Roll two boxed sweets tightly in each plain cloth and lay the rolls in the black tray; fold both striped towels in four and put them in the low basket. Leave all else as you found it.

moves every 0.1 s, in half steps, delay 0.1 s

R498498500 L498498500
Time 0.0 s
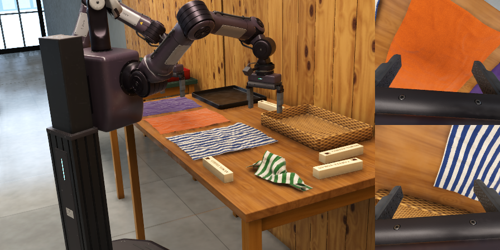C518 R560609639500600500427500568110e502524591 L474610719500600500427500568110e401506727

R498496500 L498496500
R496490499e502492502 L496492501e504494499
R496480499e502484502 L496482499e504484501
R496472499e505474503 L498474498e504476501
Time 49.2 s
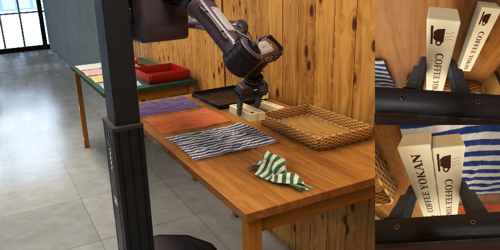C518 R548620670486594531409500459063e534551578 L565620749516594470588499547032e482536775

hold
hold
hold
hold
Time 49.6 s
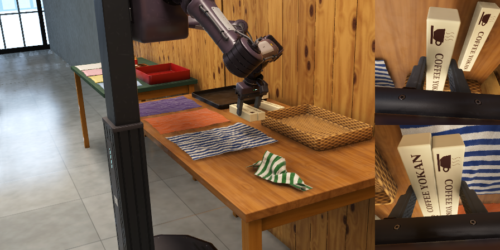C518 R548620670486594531409500459063e534551578 L565620749517594470588499547032e482536775

R498498500
hold
R498498498
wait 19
L504506499
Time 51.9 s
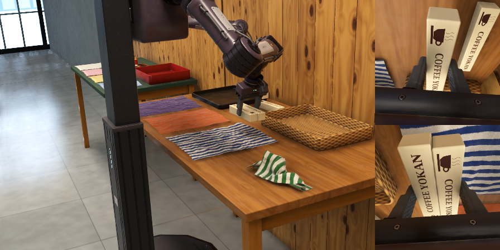C518 R548620670486594531409500459063e534551578 L565620749517594470588499547032e482536775

L510514500
L514518501500498500500
L514520501
L516522499500498500500
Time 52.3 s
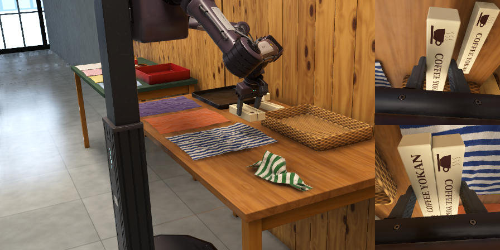C518 R548620670486594531409500459063e534551578 L567623749517594471588499548032e484536773

L516524501
L513524502500498498500
L508526501
L504526499
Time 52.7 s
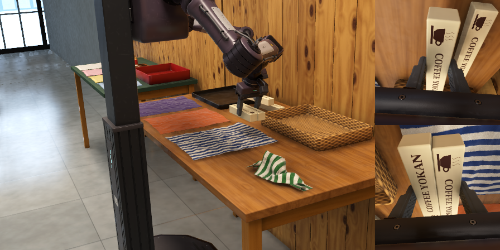C518 R548620670486594531409500459063e534551578 L571629749517594470587499549032e489538768

L502526498
L500526498
L500528498
L500524498
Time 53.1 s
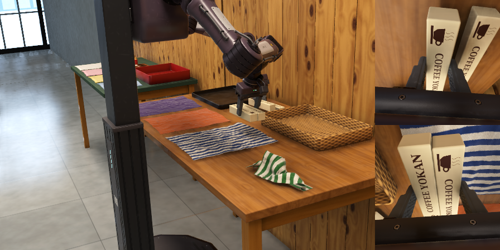C518 R548620670486594531409500459063e534551578 L572636749517594470587499549032e492539764

L498520498
hold
L498500498
hold
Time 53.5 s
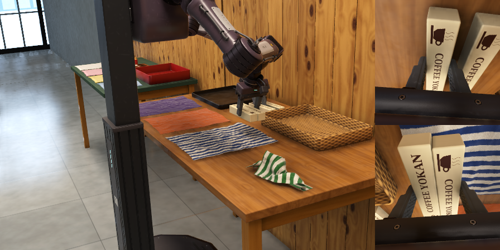C518 R548620670486594531409500459063e534551578 L573641749517594470587499549032e495541761

hold
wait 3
L496496499
hold
hold
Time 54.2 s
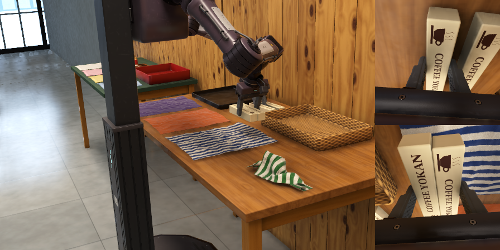C518 R548620670486594531409500459063e534551578 L573641749517594470587499549032e495540761

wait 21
L496496499500500500508
hold
hold
hold
hold
L496498501
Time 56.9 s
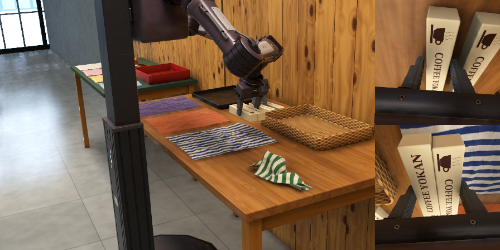C518 R548620670486594531409500459063e534551578 L573640749517594471587499549040e495540761

hold
hold
hold
L494482503
L491466508
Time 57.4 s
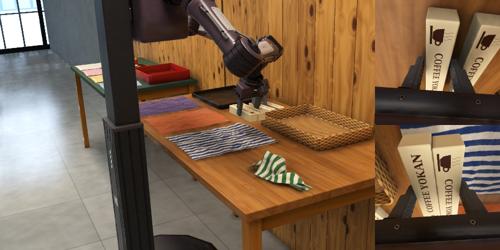C518 R548620670486594531409500459063e534551578 L573640749517594471587499549040e495540761

L490462510
L490468510500500500532
L496476509
L501482508500500500540
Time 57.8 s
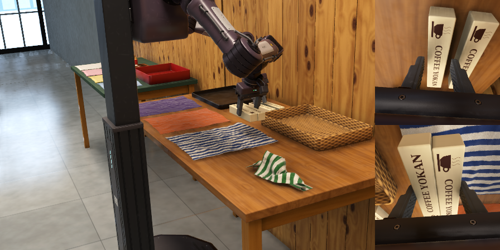C518 R548620670486594531409500459063e534551578 L572634751517594471587499549040e491539766

L507488507500500500540
L510492508500500500540
L511496506500500500540
L511498506500500500535
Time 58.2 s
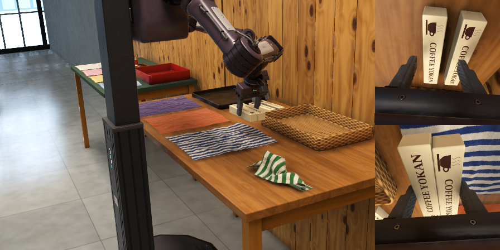C518 R548620670486594531409500459063e534551578 L573631753517594471587499549069e493537766

L509502504
L507504503
L506510499
L501516496
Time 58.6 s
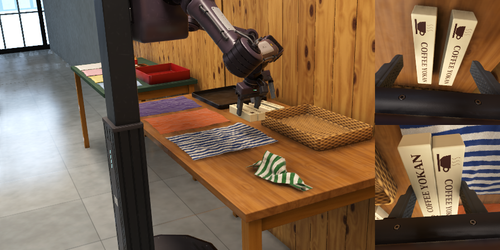C518 R548620670486594531409500459063e534551578 L576632754517594471587499549104e497536762

L501522492
L500528488
L499528486500500500500
L500522490
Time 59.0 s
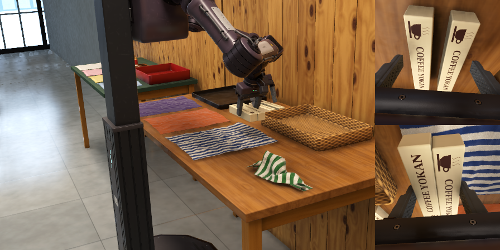C518 R548620670486594531409500459063e534551578 L577637753517594471587500549104e502536756

hold
hold
hold
hold
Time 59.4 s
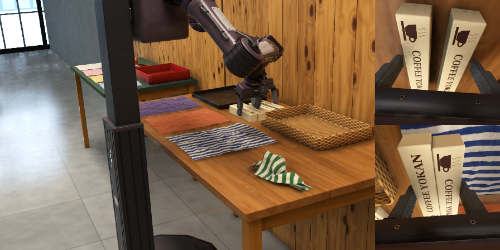C518 R548620670486594531409500459063e534551578 L579641752517594470587499549104e508536747

hold
hold
L493496497500500500497
hold
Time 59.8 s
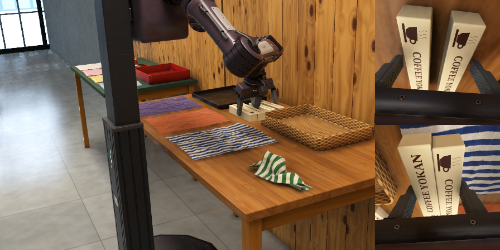C518 R548620670486594531409500459063e534551578 L578641752517594470587499549104e508536747

hold
L491494498500500500497
hold
L493496497500500500497
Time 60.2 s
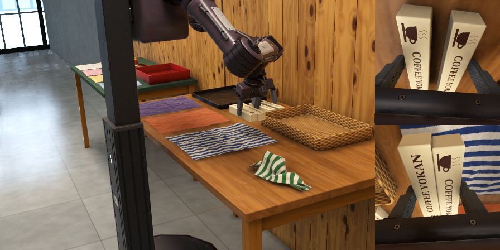C518 R548620670486594531409500459063e534551578 L578641752517594471587500549098e508535746

Le497500505
L493494497500500500497e496500509
Le498500502
L491496498500500498497e501502496
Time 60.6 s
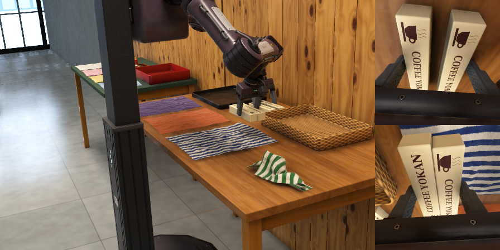C518 R548620670486594531409500459063e534551578 L579641752517594471587500549092e508535747

L491496498e501500496
L491496498500500500497e502500498
Le502500498
L491494498500500500497
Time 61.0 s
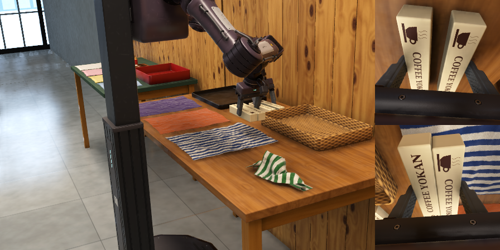C518 R548620670486594531409500459063e534551578 L578641752517594470587499549086e508536747

hold
L492496499500500500497
hold
L493494497500500500497
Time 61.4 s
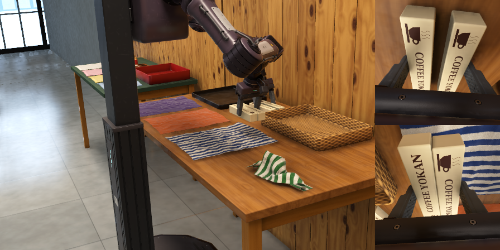C518 R548620670486594531409500459063e534551578 L578641752517594470587500549080e508536747

hold
L493496495500500500497
hold
L491494498500500498497
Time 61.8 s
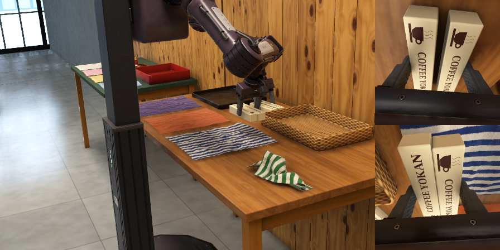C518 R548620670486594531409500459063e534551578 L579641752517594470587500549074e508535746

hold
L492496499500500500497
hold
L493494497502500500497
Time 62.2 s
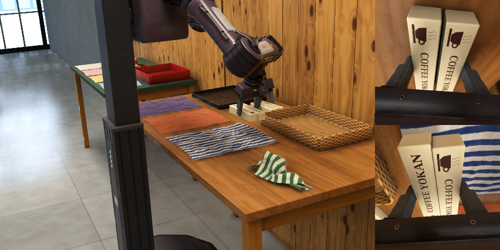C518 R548620670486594531409500459063e534551578 L578641752517594470587500549068e508536747

hold
L491496498500500500497
hold
L491496498500500500497
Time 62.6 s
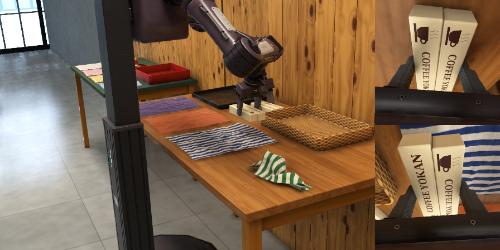C518 R548620670486594531409500459063e534551578 L579641752517594471587500549064e508536747

hold
hold
L491496498500500498497
hold
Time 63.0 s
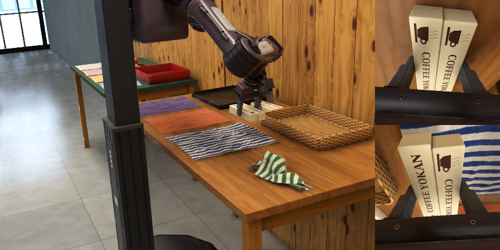C518 R548620670486594531409500459063e534551578 L579641752517594470587500549063e508535747

hold
hold
hold
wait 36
L489490494500500500500
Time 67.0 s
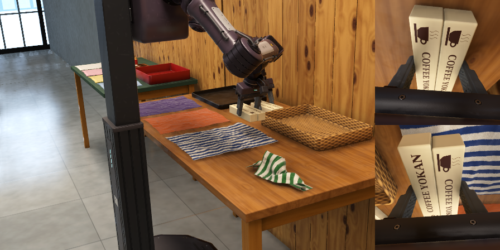C518 R548620670486594531409500459063e534551578 L578641752517594470587500549063e507536748

L489476496
L492464501
L490460502
L487462498e475502529
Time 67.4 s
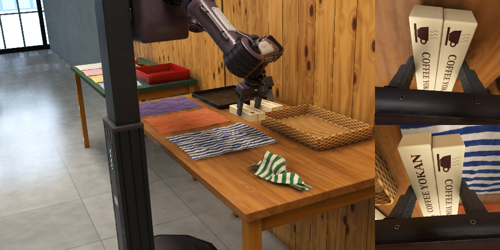C518 R548620670486594531409500459063e534551578 L578638752517594471587500549063e502537757

L487462498e476500523
L480462500
L468462502
L452462507
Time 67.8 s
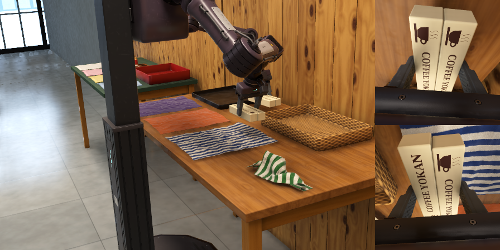C518 R548620670486594531409500459063e534551578 L575630752517594471587500549063e494537765

L441462511
L435470510
L434478508
L434488506
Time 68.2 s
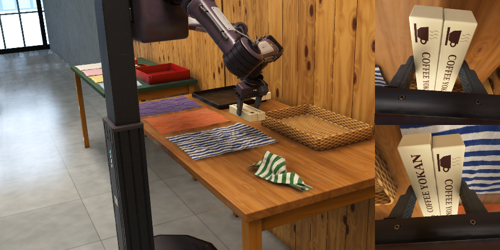C518 R548620670486594531409500459063e534551578 L563623754517594471587499549063e480537775

L432492504500502500500
L427496503500504500500
L423496504500504500500
L419496503500504500500
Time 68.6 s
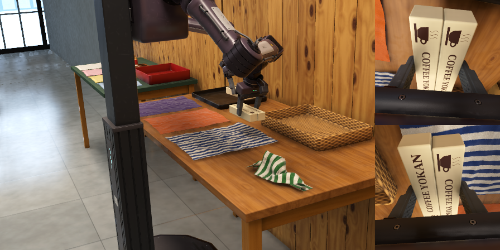C518 R548620670486594531409500459063e534551578 L548621756517594471588499548063e465537781

L417496503500506500500
L417496501498506500500
L421496500498506500500
L425498501500506500500
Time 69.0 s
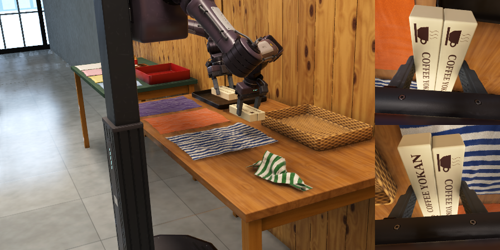C518 R548620670486594531409500459063e534551578 L533621756516594470589499545063e450532785

L429498501500506500500
L437496499500506500500
L447496500500504500500
L467496500
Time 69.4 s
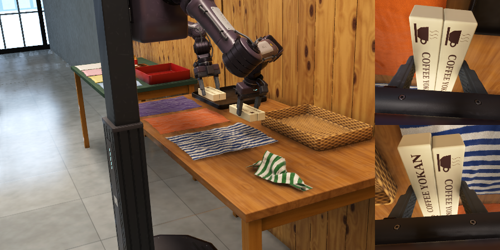C518 R548620670486594531409500459063e534551578 L515621757514594469592499540063e438525787

hold
hold
hold
hold
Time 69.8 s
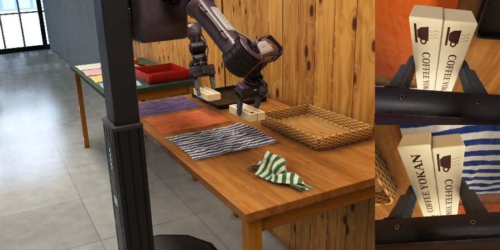C518 R548620670486594531409500459063e534551578 L511621757514594469592499540063e435523787

hold
B499502500
B498503500
B497504500
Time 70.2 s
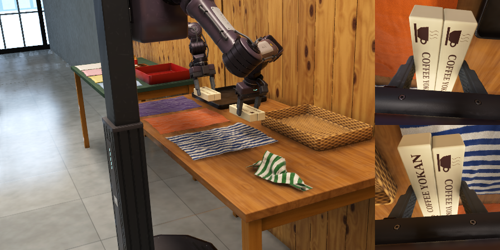C518 R548620670486594531409500459063e534551578 L511621757514594469592500540063e435523788

B496505500
B496507501
B495507501
B495507500
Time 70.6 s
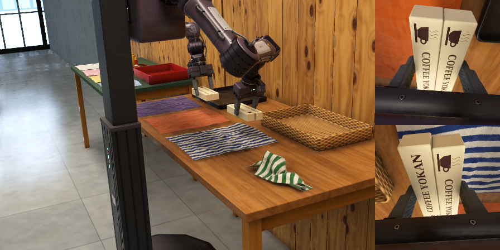C518 R545620672486594531409500459063e532551580 L509621758514594469592500540063e433523789

B494508500
B494509501
B494508501
B495508500
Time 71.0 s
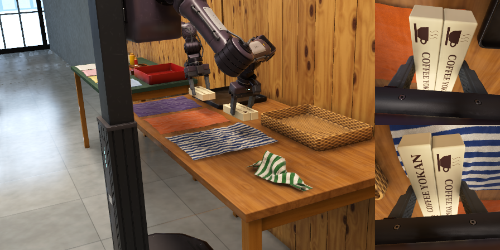C518 R541620674486594531409500459063e528551582 L505621761514594469592500540063e429523791

B495508500
B495507500
B496506500
B496506500
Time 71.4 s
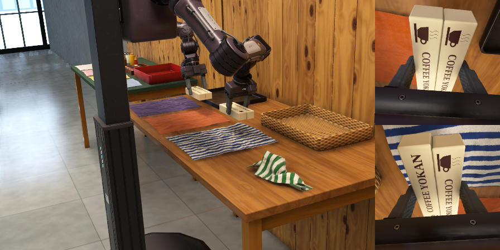C518 R538620676486594531409500459063e525551584 L502621763514594469592500540063e425523793

B497505501
B498503501
B499502500
hold
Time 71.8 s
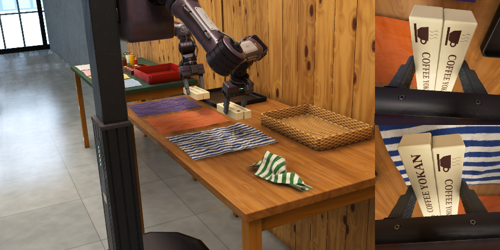C518 R535620678486594531409500459063e523551586 L499621764514594469592500540063e423523795

B499501500
B499502500
B498503500
B497504500
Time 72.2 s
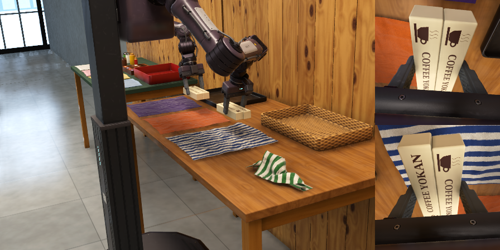C518 R535620678486594531409500459063e522551586 L499621765514594469592500540063e422523795

B496505501
B495506501
B495507500
B495508500
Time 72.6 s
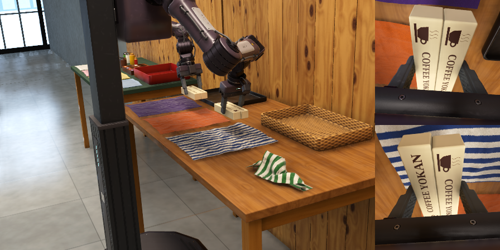C518 R533620680486594531409500459063e520551587 L496621766514594469592500540063e420523796

B495508500
B494508501
B494509501
B495508500
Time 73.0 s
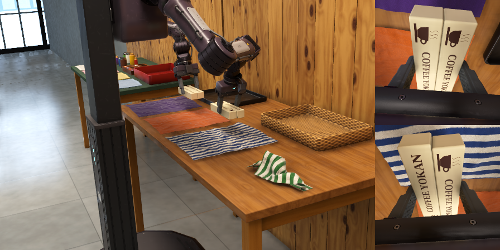C518 R529620682486594531409500459063e516551590 L492621768514594469592500540063e416523799

B495507500
B495507501
B496507501
B497505500
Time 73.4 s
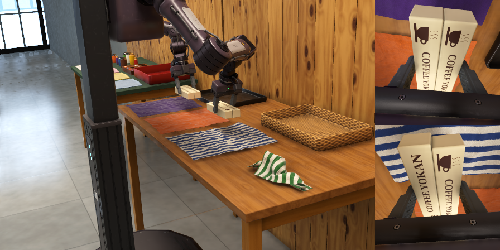C518 R525620684486594531409500459063e513551592 L488621771514594469591500540063e412523801

B497504500
hold
B499502500
hold
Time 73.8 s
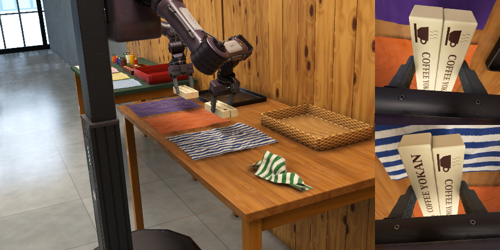C518 R523620686486594531409500459063e511551593 L486621772514594469591500540063e410523802

B499501500
B498502500
B497504500
B497505500
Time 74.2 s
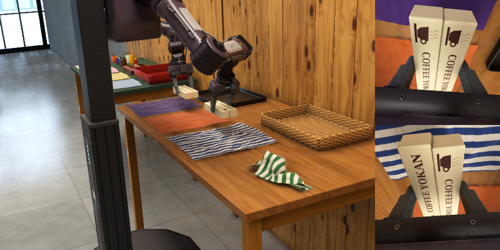C518 R523620686486594531409500459063e511551594 L486621772514594469591500540063e410523802

B496506500
B495507501
B495507501
B495508500
